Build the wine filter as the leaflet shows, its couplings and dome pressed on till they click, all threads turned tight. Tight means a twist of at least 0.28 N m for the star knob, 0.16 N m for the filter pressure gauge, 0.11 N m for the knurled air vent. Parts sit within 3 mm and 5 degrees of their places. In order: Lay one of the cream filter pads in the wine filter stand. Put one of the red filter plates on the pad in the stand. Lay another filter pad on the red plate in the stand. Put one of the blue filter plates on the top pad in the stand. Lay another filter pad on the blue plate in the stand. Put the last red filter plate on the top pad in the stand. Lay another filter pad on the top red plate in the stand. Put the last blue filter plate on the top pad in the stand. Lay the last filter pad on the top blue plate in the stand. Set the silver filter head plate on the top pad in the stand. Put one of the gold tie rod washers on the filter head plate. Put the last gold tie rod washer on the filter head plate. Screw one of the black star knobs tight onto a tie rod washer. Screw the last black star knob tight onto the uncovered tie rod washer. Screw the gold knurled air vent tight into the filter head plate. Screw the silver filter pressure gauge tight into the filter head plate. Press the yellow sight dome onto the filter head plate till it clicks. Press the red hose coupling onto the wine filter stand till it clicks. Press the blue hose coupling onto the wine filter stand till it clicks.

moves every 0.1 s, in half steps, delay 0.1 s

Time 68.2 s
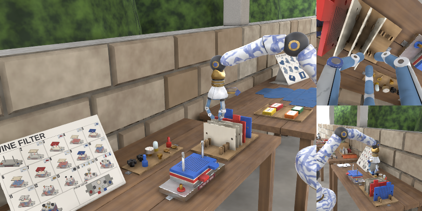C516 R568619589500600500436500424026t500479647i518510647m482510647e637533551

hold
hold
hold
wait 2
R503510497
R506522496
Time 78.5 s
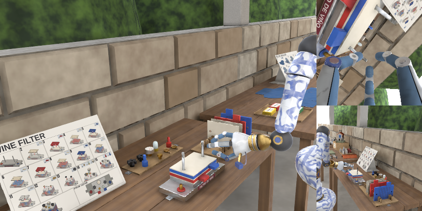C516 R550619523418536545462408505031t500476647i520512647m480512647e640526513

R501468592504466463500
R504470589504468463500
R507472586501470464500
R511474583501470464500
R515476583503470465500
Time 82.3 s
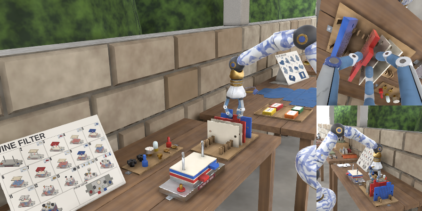C516 R593621604500600500436500423032t500476647i520512646m480512647e647526551

hold
R500500500
hold
Rt500503500i498499500m503498500
Rt500505500i496498500m504497500
Rt500505500m505497500
Rt500505500i496497500m505497500
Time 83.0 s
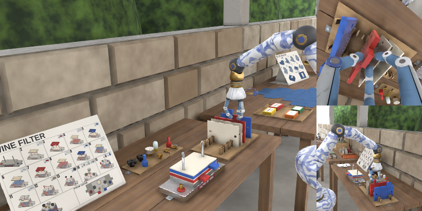C516 R593622604500600500436500423024t500480647i518510647m483510647e647527551

Rt500505500i496497500m505497500
Rt500505500i496497500m505497500
Rt500500499i496497500m500500499
Ri495497500
Rt500500499i495497499m499500499
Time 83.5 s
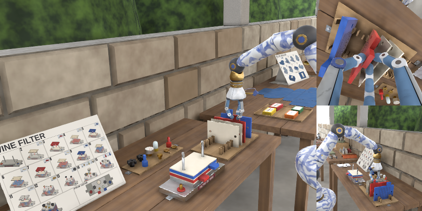C516 R593622604500600500436500423017t500482647i514508647m486509647e647527551

Ri494497499
R500500500t500501500i494496499
hold
Ri495496499
Rt500508496i491493494m508495496
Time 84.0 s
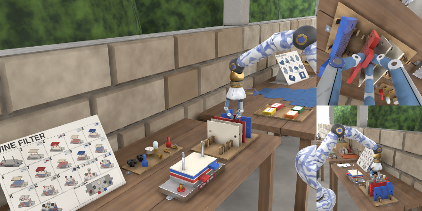C516 R593622604500600500436500423015t500481647i508506648m486509646e647527551

Rt500523487i474483478m526485482
Rt500536476i463476458m538478464
R500496500t500538471i463475453m535478462
R500480500i464475455m534479462
R500460500t500536472i463475453
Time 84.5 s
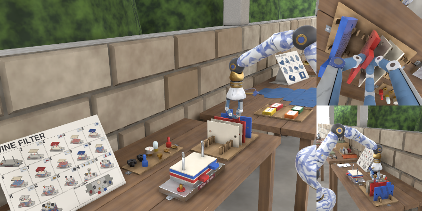C516 R593621604500600500436500423005t500484645i503505645m494506643e647526551

R500432500t500536473
R500408500500502500500
R498390499
R491388495
R466408483500504506500
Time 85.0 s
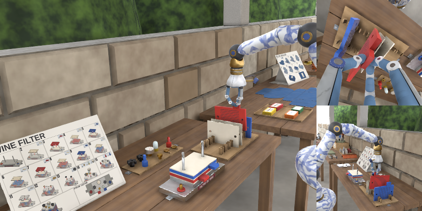C516 R593600603500600500435500424005t500485645i503506645m494506643e652523548

R435436468499508514500
R414468452496514526500
R404490437496520537500
R407504430495526545500
R413510426496528550500
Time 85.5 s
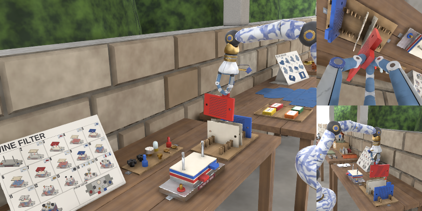C516 R573589592479598499428484432005t500485645i503506645m493506643e653522544

R423514423497528552500
R429516417497526552500
R435518413498526551500
R442518411496528548500
R451516410497528546500
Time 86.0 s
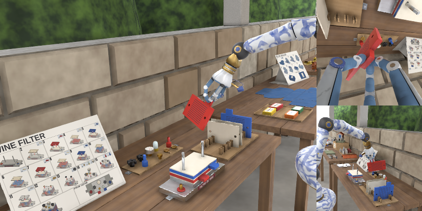C516 R551593569438578507429447453005t500485645i502506645m493506643e661517534

R459516411500526545500
R465518413500526543500
R470516411500524543500e487502467
R476516411499524542500
R484518419500526539500
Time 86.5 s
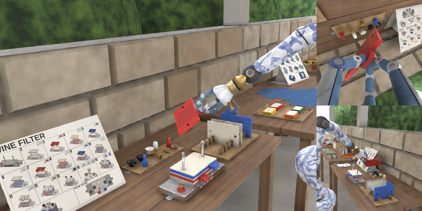C516 R542596549418553521442425467005t500485645i502506645m493506643e659517526

R486518415500526539500
R488520416502528539500
R491520419501528541500
R494522416501528541500
R496526411502530544500
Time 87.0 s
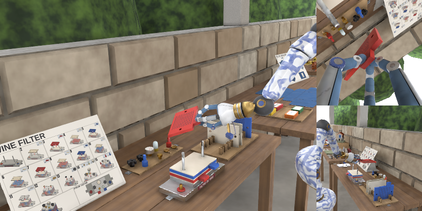C516 R539601529413524542465409479005t500485645i502506645m493506643e642525515

R498532405502532546500
R501544397500530543500
R506554395501526537500
R510554420501516524500
R508546447502508511500
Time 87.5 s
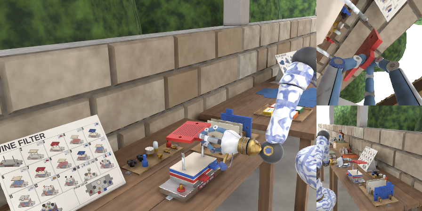C516 R540612504423496564493401485005t500485645i502506645m493506643e622548494

R504524478t500535474
R500508494
R500500500502498501500
hold
hold
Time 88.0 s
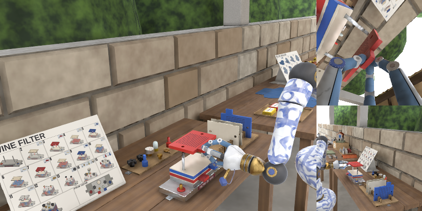C516 R541616499424493565495401484005t500485645i502506645m493506643e620552491

hold
hold
R499498502
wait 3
R502502501499502502500
R502506501499502504500
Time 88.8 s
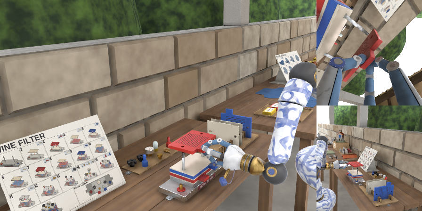C516 R541616500424493565495401485005t500485645i502506645m493506643e620553491

R500510500499502504500
R500510500497502503500
R500510500
R500510500
R500512500
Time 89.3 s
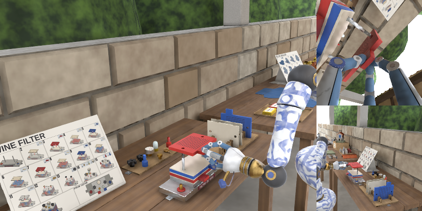C516 R541619500425494566497401487005t500485645i502506645m493506643e619555490

R502512501
hold
hold
hold
R500518500
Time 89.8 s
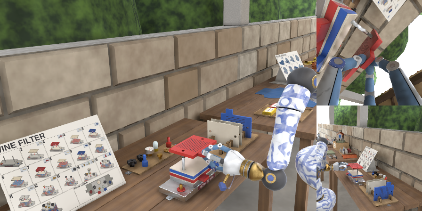C516 R541621500425494566497401487005t500485645i502506645m493506643e618556490

R500538500499500497500
R498554499
R500558500497500497500
R501550498497500497500
R500532500
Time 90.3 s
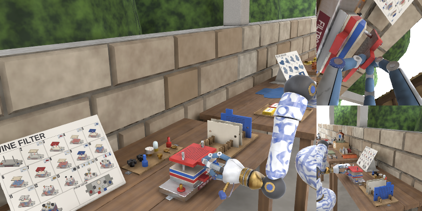C516 R541633499425497566495401489005t500485645i502506645m493505643e615565488

R500516500
hold
hold
R502498501
Rt500528482i470478468m529482474
R503498499t500510495i488491491m511493493
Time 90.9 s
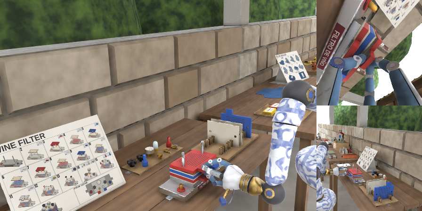C516 R541636499425497566494401490005t500485645i502506645m493506643e614566487

R503498497500500500500t500499500i501500500m500500501
R507500494t500499500i501500500m499500500
R512500492t500499499i501501499m499501499
R518500486t500500499i501501499m499501499
R527494480t500498499i502501499m498501499
